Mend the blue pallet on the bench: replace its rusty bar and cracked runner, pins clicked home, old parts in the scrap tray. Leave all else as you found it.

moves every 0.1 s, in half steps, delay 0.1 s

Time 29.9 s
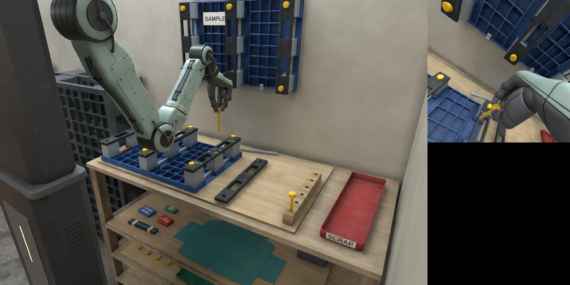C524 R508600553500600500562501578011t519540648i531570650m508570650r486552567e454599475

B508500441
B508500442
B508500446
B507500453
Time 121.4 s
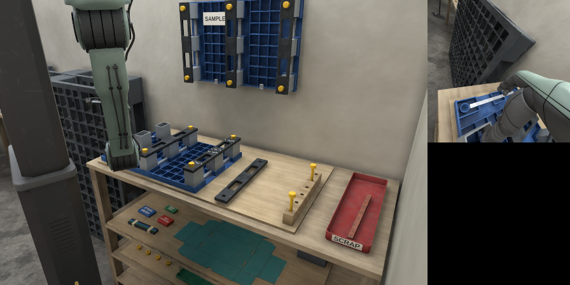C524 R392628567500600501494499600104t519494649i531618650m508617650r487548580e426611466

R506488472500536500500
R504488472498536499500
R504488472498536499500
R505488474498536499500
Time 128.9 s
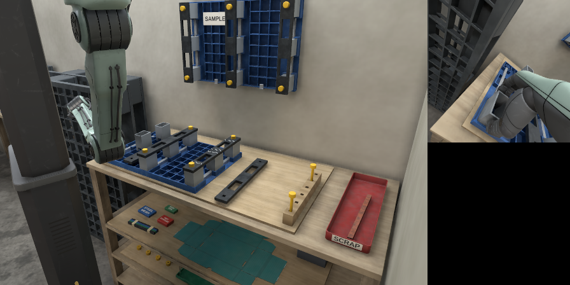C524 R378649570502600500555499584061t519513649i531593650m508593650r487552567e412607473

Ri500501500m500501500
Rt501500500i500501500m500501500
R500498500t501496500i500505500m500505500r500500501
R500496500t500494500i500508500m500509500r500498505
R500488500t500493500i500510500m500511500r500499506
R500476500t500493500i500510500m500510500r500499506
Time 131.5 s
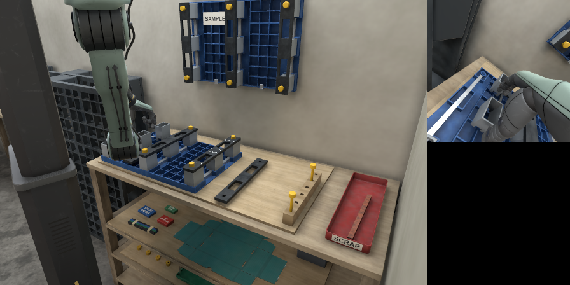C524 R414634582500600500554500584101t520496649i531616650m508616650r487548580e424607478

R502528501t500511500i500490500m500489500
R500524500t500511500i500490500m500489500
R500522500t500511500i500490500m500489500
R500512500t499511500i500490500m500489500
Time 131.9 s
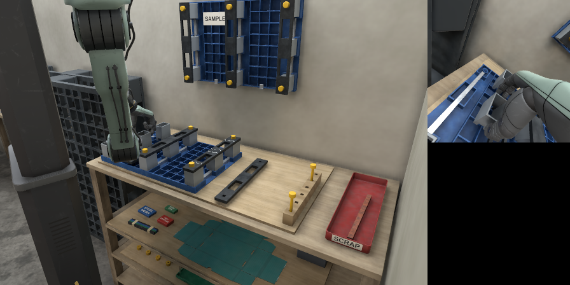C524 R414641582500600500554500584071t520511649i531602650m508601650r487548580e425608475

Rt500510500i500490500m500489500
Rt500510500i500489500m500495500
Rt500505499i500499499m500497499r500500499
Rt501521497i499494499m500491497r500500497
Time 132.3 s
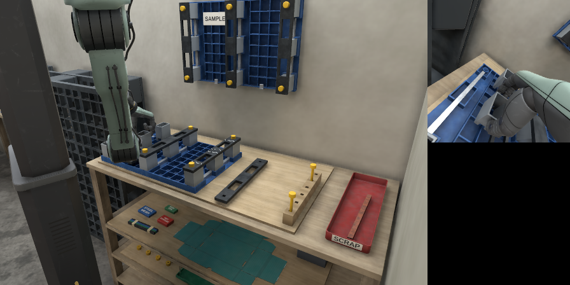C524 R414641582500600500554500584061t519515649i531594651m508595650r487548580e425608475

Rt503535492i498487497m500484495r500500496
R500492500t503537492i498483498m500482495
R497484501t503539491i499480497m500478495r500500497
R490476509r500500497
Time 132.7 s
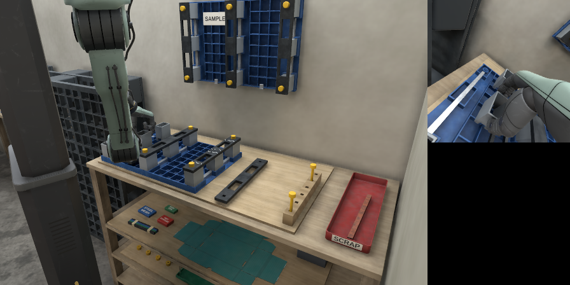C524 R414640582500600500554500584058t520517649i531595650m508595650r487548575e425608476

R479474522m499479494r500500497
R463482542r500501497
R449494556500502500500r500501497
R444496560
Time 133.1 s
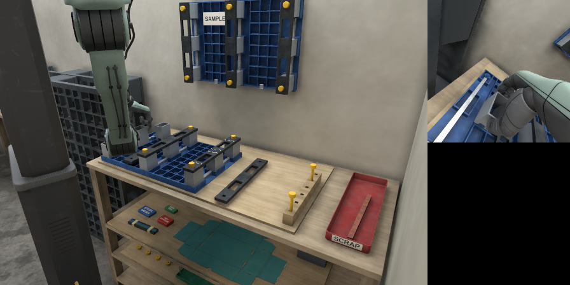C524 R408636589500600500554500584058t520517649i531594650m508594650r487549572e422605481

R448498555r500501497
R462508539
R479518522
R493514508r500502498
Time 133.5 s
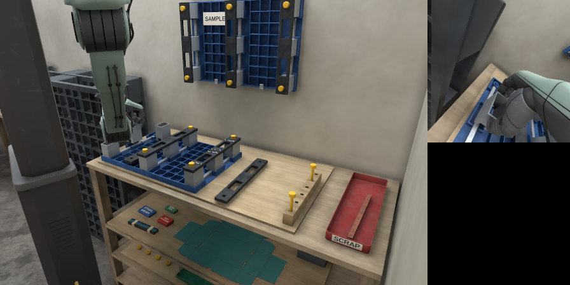C524 R397638600500600500555500584058t520517649i531594650m508594650r487550569e415597493

R499506502
hold
hold
hold
R498504499
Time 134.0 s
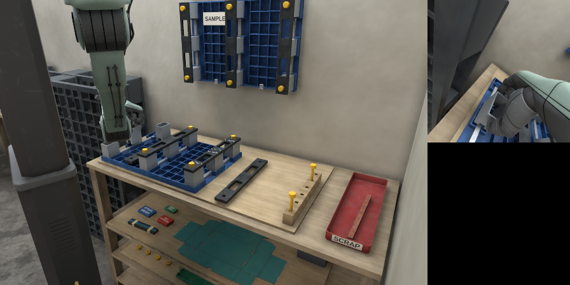C524 R397639600500600500555500584058t520517649i531594650m508594650r487552567e415597493

R496510499498498499500
R498516499
R500520500
R501528498
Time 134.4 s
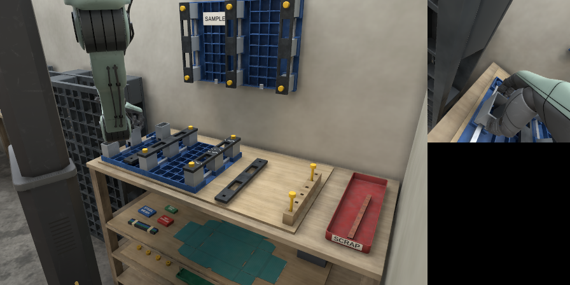C524 R397642600501600500554500584058t520517649i531594650m508594650r487552567e415597493

R502534494498500499500
R502538494
R502540494
R500538494
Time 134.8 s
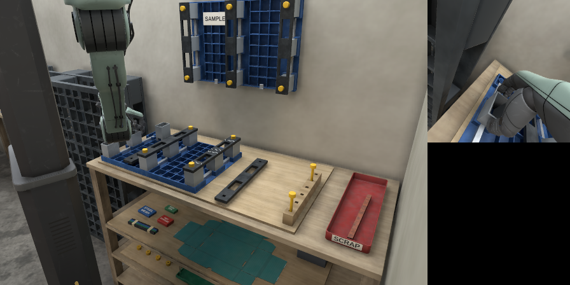C524 R397647600501600500554500584058t520517649i531594650m508594650r487552567e415598493

R501546492
R503546492
R502542494494500498500
R500530494
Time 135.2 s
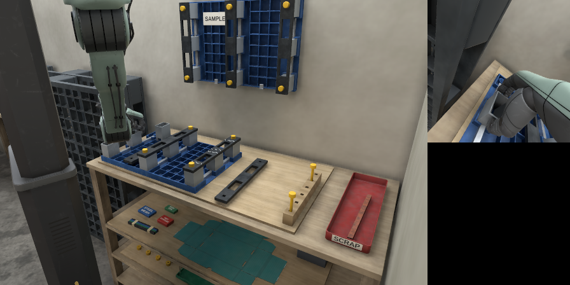C524 R397648600500600501554499584058t520517649i531594650m508593648r487552567e415598493

R500520496496500499500
R500518496
R500518496
hold
hold
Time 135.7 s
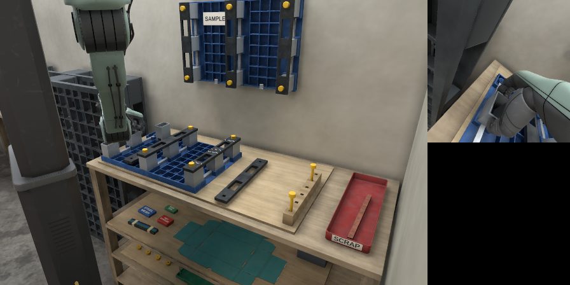C524 R397648600501600500554499584058t520517649i531594650m508593649r487552567e415598493

R499508497t501521497i499490499m500490498
R498500499499500502500t500501500i500499500m500499500
R497500501t500499500i500501500m500501500
R498500499
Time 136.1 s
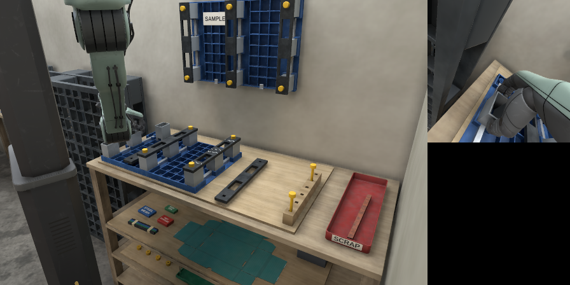C524 R397647600501600500554500584061t519515649i531594650m508594649r487552567e415598492

Rt501500500i500501500
Ri500501500m500501500
R500498500t500496500i500504500m500504500r500500501
R500496500t500492500i500509500m500509501r500498505
R500490500t500491500i500511500m500512501r500498506
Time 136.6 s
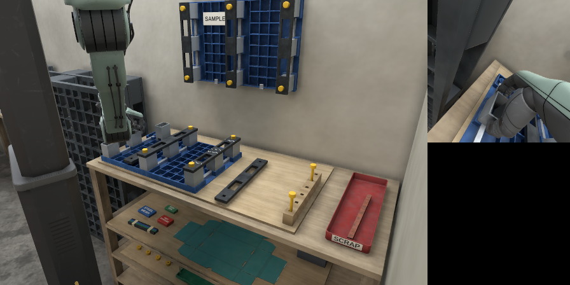C524 R397647600501600500554500584067t520512649i531598650m508598649r487552568e415598493

R500480500t500491500i500511500m500512501r500499506
R500462500t500491500i500510500m500511500r500499507
R504448501t500490500i500510500m500510500r500499506
R518446504t500492500m500507500r500498505
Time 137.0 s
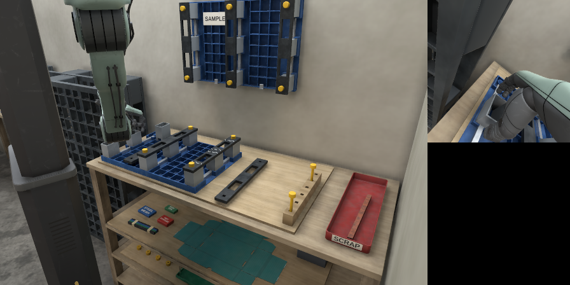C524 R397642600500600500554500584090t520502649i531611650m508612650r487550575e415597493

R537452509r500499502
R563466519500502500500m500501500
R584478527
R594484528
